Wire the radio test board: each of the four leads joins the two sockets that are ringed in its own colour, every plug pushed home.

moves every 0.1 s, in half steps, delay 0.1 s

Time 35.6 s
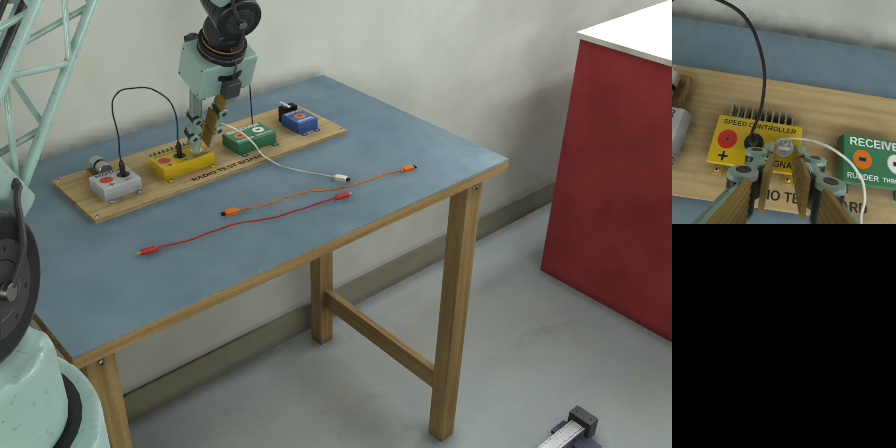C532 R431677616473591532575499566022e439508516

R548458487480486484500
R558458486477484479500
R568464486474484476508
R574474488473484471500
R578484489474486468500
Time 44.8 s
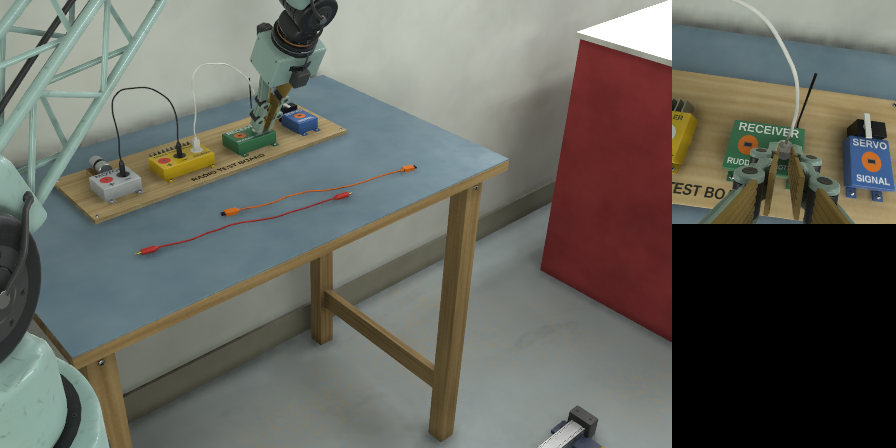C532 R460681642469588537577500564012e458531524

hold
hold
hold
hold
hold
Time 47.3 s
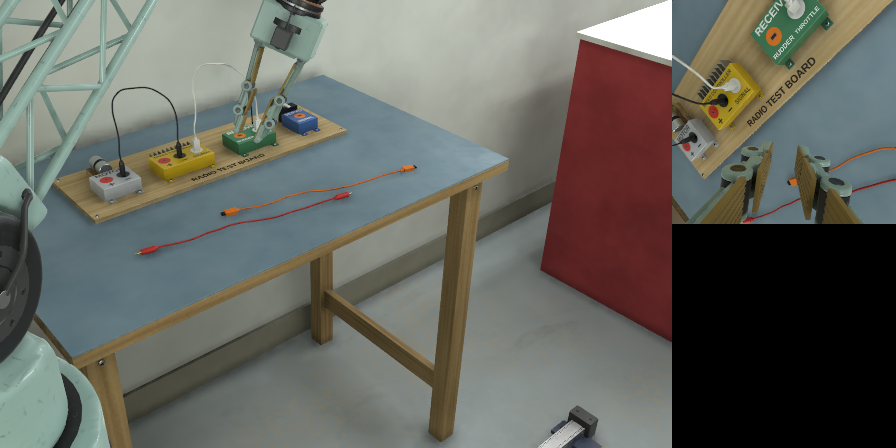C532 R458665599460590482591535476030e459524520

R492518450468522511500
R491520452468522511500
R490520454466522511500
R492522456466524511500
R493522460468524511500
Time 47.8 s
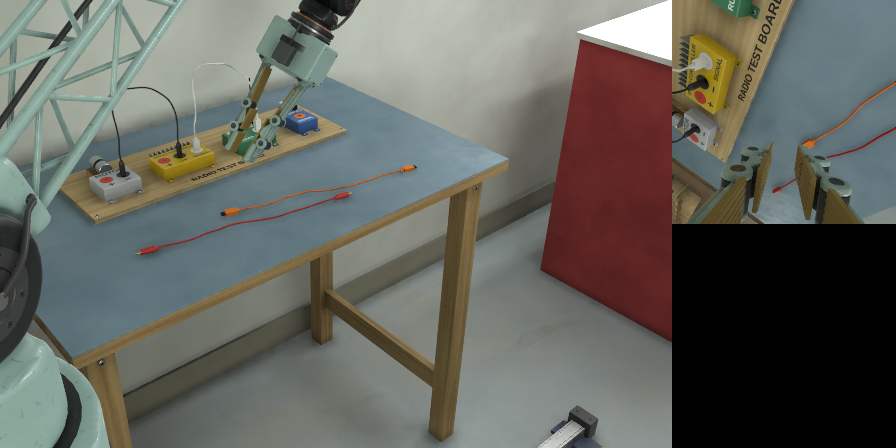C532 R456669587448579468580531449030e465533523

R495522461468524511500
R493522467468524511500
R494524469466522511500
R495524474468522511500
R496526478468524510500
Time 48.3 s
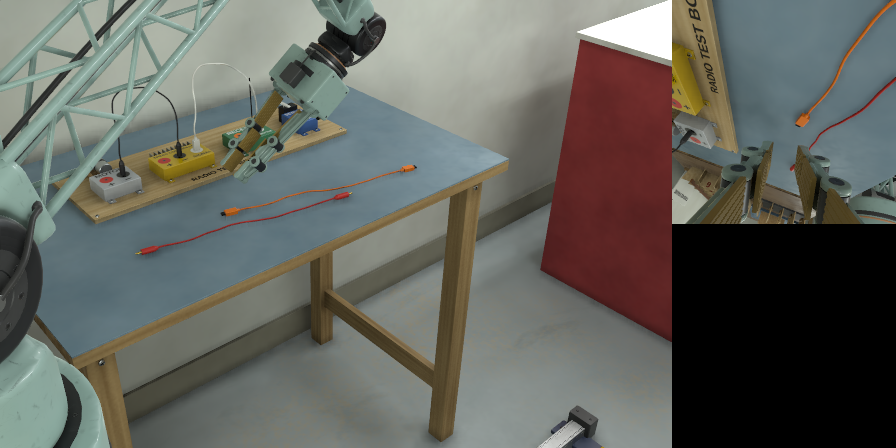C532 R454675578435564460564519426030e472547526

R495524482468524510500
R498524487468524510500
R498526493470524510500
R501516496481516507500
hold
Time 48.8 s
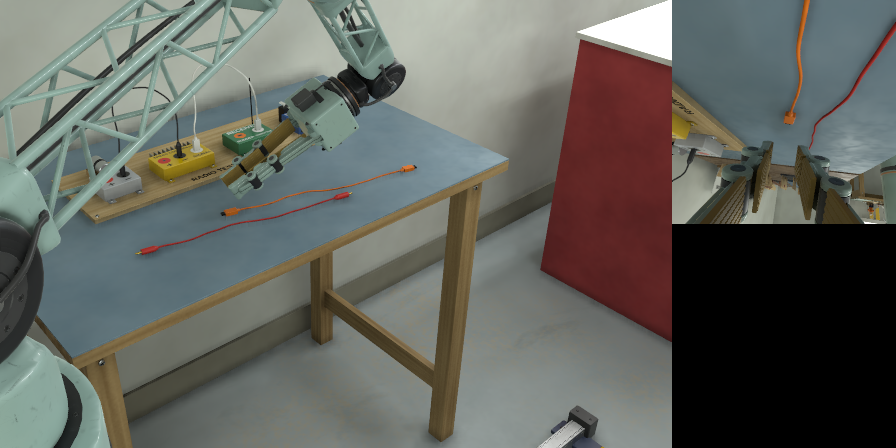C532 R454681574422548460546500411030e480563527

hold
hold
R500520500502500501493
R498538499
R498546499
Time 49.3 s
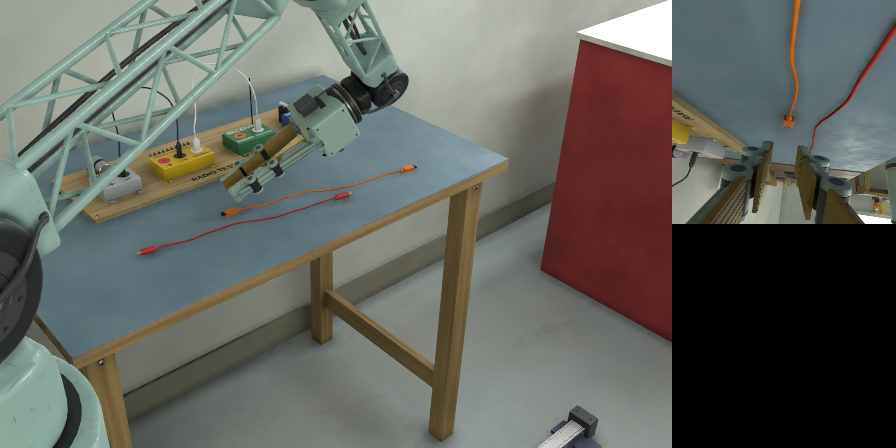C532 R454684574421547460545500411030e482566528

R500538500
R501526498
R500516500
R500508500
hold
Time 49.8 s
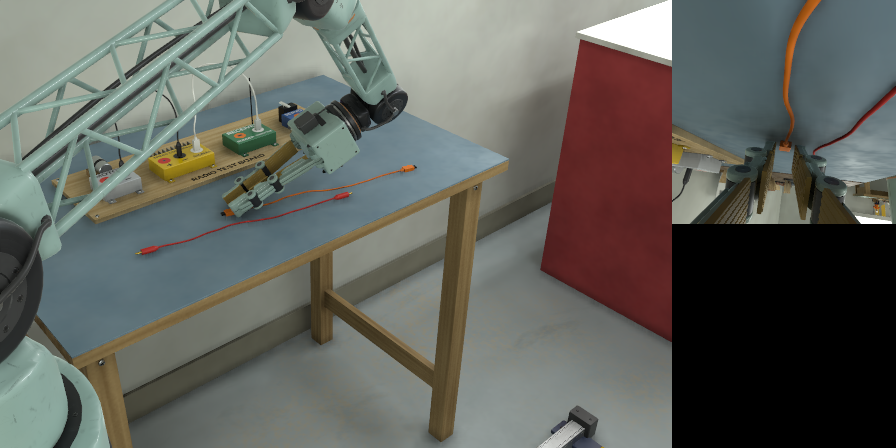C532 R453691574421546460545500411023e482573529

hold
R500500500500498500477
hold
R500502500500500500500
R500500500
hold
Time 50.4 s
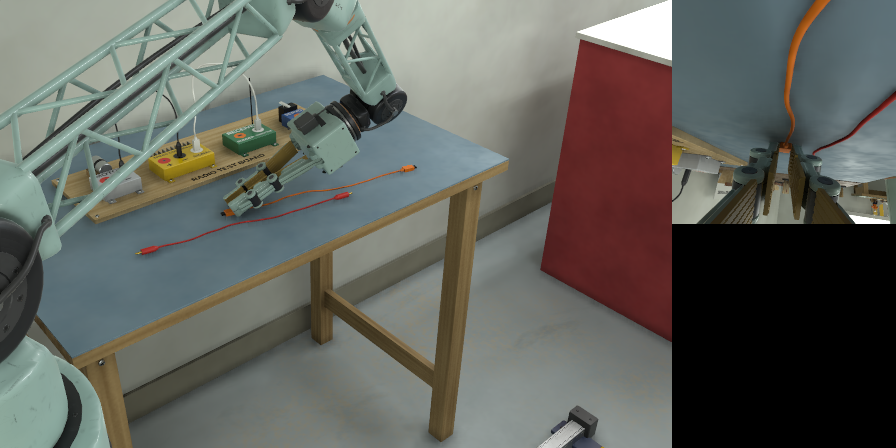C532 R454691574421546459546500411013e482573529

hold
hold
hold
R501482504507494498500
R499466510518488497500
R499456518527482493500
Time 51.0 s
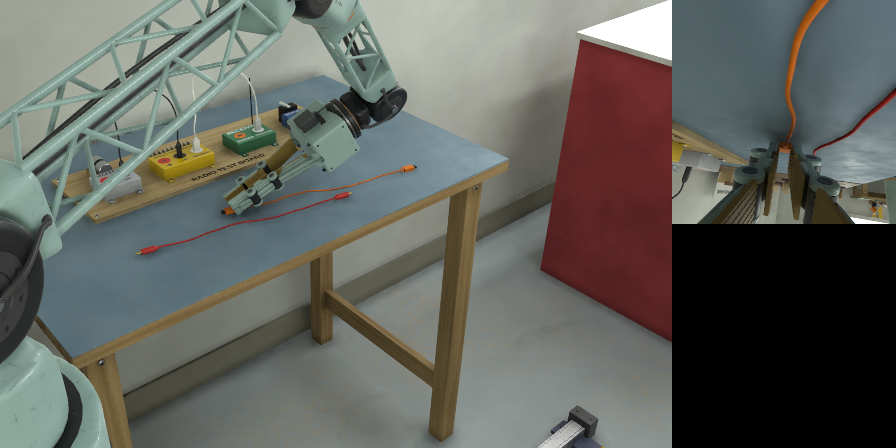C532 R454689575422548460547503412012e482572529

R499456525531480492500
R499460531531478492500
R500464535531478492500
R500468537531478492500
R499468539533478493500
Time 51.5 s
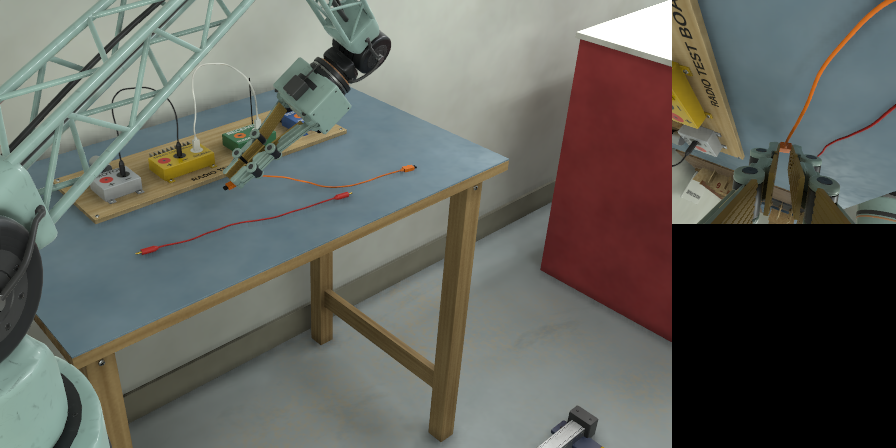C532 R453679582432563461563523426012e475556528

R500468542533478493500
R500470544533478493500
R500474544533478493500
R499476546533478493500
R499476546534478491500
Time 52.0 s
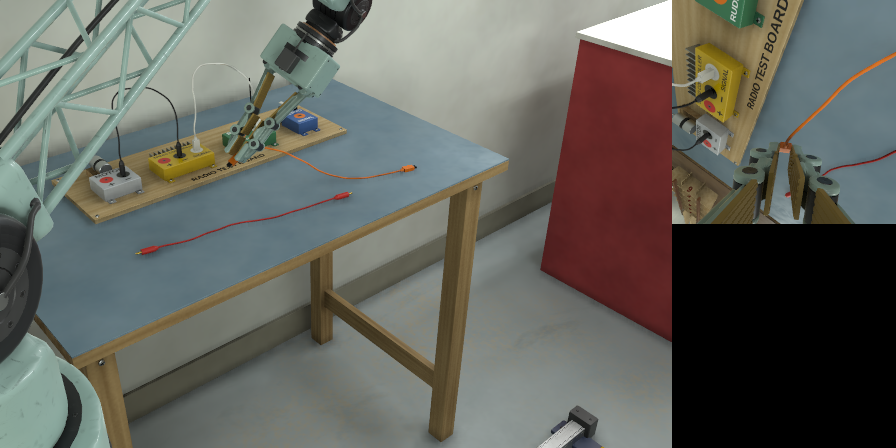C532 R453671594444577470579538452012e466542527

R499478548534478491500
R499478548534478491500
R500480550533480493500
R498482549533478493500
R498486549534478491500
